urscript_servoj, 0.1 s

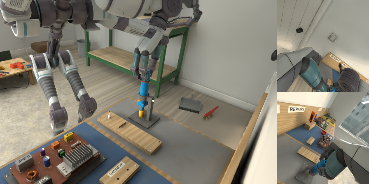R joints 150 7 -109 84 97 -109 148, 762 51 196, 0 1 -100, 19 -98 0, 23, tips 20 34 153, 33 78 155, 8 78 154. L joints 76 61 2 126 77 -81 104, 667 300 401, 36 -84 -40, -83 -48 27, 119, tips 21 14 152, 30 -130 154, 6 -130 154. Torso joints 289. Camera 1217 -395 488, -64 58 -50, 64 77 8
servoj([2.6114, 0.1275, -1.9102, 1.4740, 1.6885, -1.9044, 2.5882]) # right
rq_move(206) # right
set_thumb([0.020, 0.034, 0.153]) # right
set_index([0.033, 0.078, 0.155]) # right
set_middle([0.008, 0.078, 0.154]) # right
servoj([1.3351, 1.0697, 0.0297, 2.1957, 1.3491, -1.4191, 1.8148]) # left
rq_move(0) # left
set_thumb([0.021, 0.014, 0.152]) # left
set_index([0.030, -0.130, 0.154]) # left
set_middle([0.006, -0.130, 0.154]) # left
set_torso([0.289])

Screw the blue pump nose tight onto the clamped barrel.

servoj([2.6410, 0.0538, -2.0021, 1.3277, 1.9189, -1.9421, 2.8140]) # right
rq_move(237) # right
set_thumb([0.023, 0.053, 0.148]) # right
set_index([0.032, 0.068, 0.152]) # right
set_middle([0.008, 0.070, 0.151]) # right
servoj([1.3352, 1.0695, 0.0305, 2.1962, 1.3497, -1.4187, 1.8152]) # left
